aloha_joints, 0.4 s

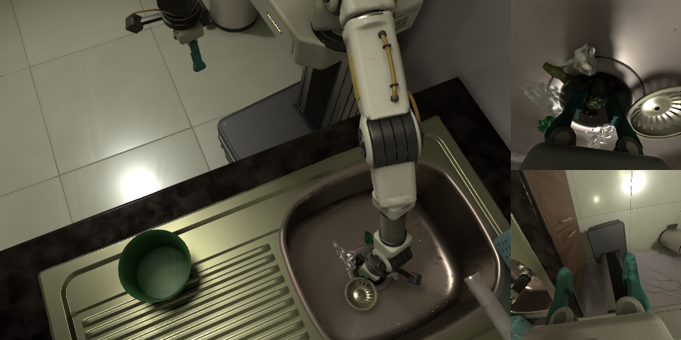R joints -33 19 9 117 -4 45 44, 335 61 1064, 0 0 -100, 0 -100 0, 72. L joints 70 101 -11 59 29 22 13, 143 573 655, 0 0 -100, 95 31 0, 25. Torso joints 762. Camera 494 602 1780, -19 -33 -92, -87 49 1
[1.228, 1.758, -0.190, 1.037, 0.512, 0.390, 0.219, 0.35, -0.571, 0.327, 0.158, 2.041, -0.072, 0.779, 0.771, 1.00, 0.762]

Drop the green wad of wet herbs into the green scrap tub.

[1.226, 1.759, -0.192, 1.036, 0.512, 0.392, 0.220, 0.21, -0.571, 0.327, 0.158, 2.041, -0.072, 0.779, 0.772, 1.00, 0.762]
